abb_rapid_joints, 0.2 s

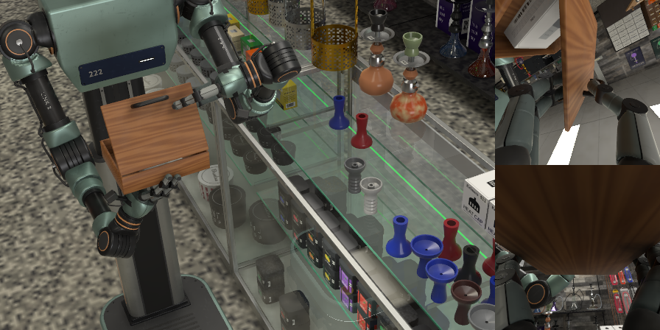R joints 19 -9 65 137 -93 -2, 514 -32 1304, -1 57 82, 100 6 -3, 126, tips 0 -82 141, 12 84 139, -12 81 142. L joints 49 3 90 -90 105 16, 533 29 1436, -14 -96 -23, 82 -24 51, 26, tips 0 22 145, 12 -21 147, -12 -21 147. Torso joints 912. Camera 1886 -327 2253, -77 28 -58, 39 92 -7
T_ROB_R: MoveAbsJ [19.0,-8.8,65.4,137.2,-93.0,-2.3], vmax, fine, tool0;
T_ROB_R: g_MoveTo 126.1;
T_ROB_R: Set_thumb [0.0,-82.3,140.7];
T_ROB_R: Set_index [11.5,84.1,139.0];
T_ROB_R: Set_middle [-11.5,81.2,141.7];
T_ROB_L: MoveAbsJ [48.9,2.7,90.2,-90.2,105.5,15.6], vmax, fine, tool0;
T_ROB_L: g_MoveTo 26.0;
T_ROB_L: Set_thumb [0.0,22.3,145.4];
T_ROB_L: Set_index [11.5,-21.2,146.9];
T_ROB_L: Set_middle [-11.5,-20.6,147.1];
Set_torso [912.0];

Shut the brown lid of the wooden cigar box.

T_ROB_R: MoveAbsJ [19.0,-8.9,65.7,137.1,-92.9,-2.2], vmax, fine, tool0;
T_ROB_R: Set_thumb [0.0,-54.7,149.4];
T_ROB_R: Set_index [11.5,70.5,145.2];
T_ROB_R: Set_middle [-11.5,59.0,149.0];
T_ROB_L: MoveAbsJ [48.6,2.9,94.4,-92.2,109.3,11.4], vmax, fine, tool0;
T_ROB_L: g_MoveTo 25.4;
T_ROB_L: Set_thumb [0.0,21.7,146.2];
T_ROB_L: Set_index [11.5,-21.3,146.9];
T_ROB_L: Set_middle [-11.5,-20.7,147.0];
